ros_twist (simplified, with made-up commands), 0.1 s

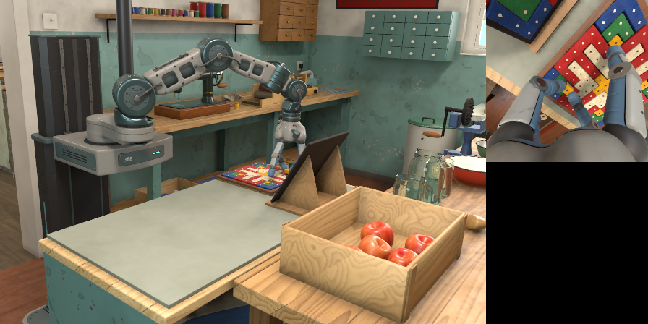R 478 414 56, 0 0 -100, -100 0 0, 12, tips 0 -16 157, 98 0 156, 0 16 158, -97 0 156. Base. Camera 1312 -853 507, -61 74 -28, 77 64 3

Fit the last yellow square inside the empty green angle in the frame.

twist: {linear: {x: 0.008, y: -0.005, z: -0.010}, angular: {x: 0.00, y: 0.00, z: 0.00}}
gripper: {position: 0.001}
thumb: {thumb_x: 0.000, thumb_y: 0.000, thumb_z: 0.000}
index: {index_x: 0.000, index_y: 0.000, index_z: 0.000}
middle: {middle_x: 0.000, middle_y: 0.000, middle_z: 0.000}
ring: {ring_x: 0.000, ring_y: 0.000, ring_z: 0.000}
cmd_vel: {linear: {x: 0.000, y: 0.000}, angular: {z: 0.00}}
